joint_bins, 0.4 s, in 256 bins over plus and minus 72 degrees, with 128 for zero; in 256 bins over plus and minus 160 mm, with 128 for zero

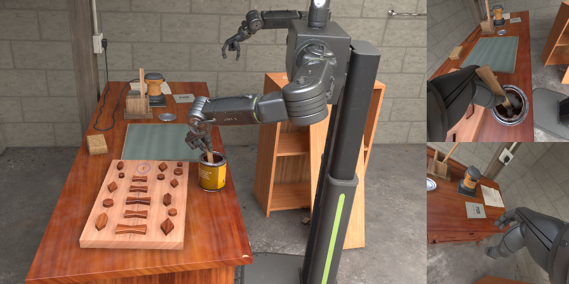R joints 82 116 -83 133 65 -62 51, 344 -469 229, 0 0 -100, 90 -44 0, 50, tips 13 8 105, 20 70 105, 6 71 106, -9 34 55, -18 33 50. L joints 98 83 -118 114 118 -52 -20, 375 279 131, -41 -22 -89, -70 69 16, 0, tips 12 -30 104, 20 -41 105, 5 -43 105, -9 -36 47, -18 -35 43. Torso joints 866. Base. Camera 282 1426 720, 6 -90 -44, -100 -9 4

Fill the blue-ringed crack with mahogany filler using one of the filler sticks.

128 128 128 128 128 128 128 158 128 128 128 128 128 128 128 128 128 128 128 128 128 128 128 137 129 139 129 131 113 138 0 128 128 128 128 128 128 128 128 128 128 128 128 128 128 128 128 128 128 128
